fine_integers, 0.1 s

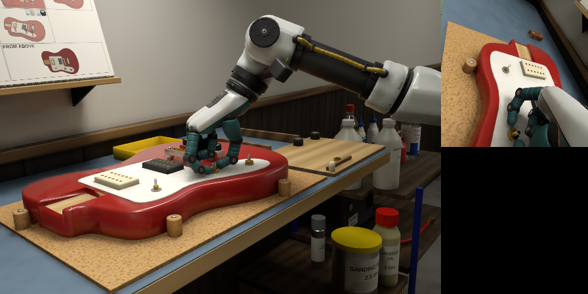R 555 -260 51, 0 0 -100, 87 50 0, 4, tips 8 33 106, 28 60 108, 7 45 69, -10 40 63, -21 40 57. Base. Camera 343 369 258, 29 -93 -24, -96 -29 -4
55464,-25976,5093,15686,27211,25,385,762,3339,10598,2838,5969,10811,678,4480,6924,-964,4038,6291,-2097,4024,5660,0,0,0

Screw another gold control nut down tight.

55483,-25998,5086,15687,27208,16,0,1162,4039,10398,2538,5269,10612,676,4479,6934,-973,4035,6303,-2062,4029,5662,-9,8,-2
